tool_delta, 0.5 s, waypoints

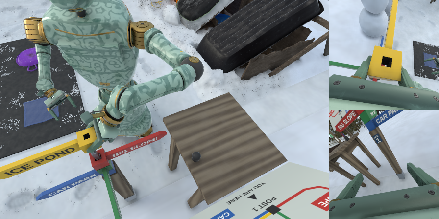R -557 870 567, 65 31 -69, -76 28 -59, 110. L -243 556 248, -66 69 -30, -42 0 91, 56. Base. Camera 1565, 1 83 56, 100 -1 0

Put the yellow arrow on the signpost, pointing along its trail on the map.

R500500500500500500500 L486490531500501500488 B500500500
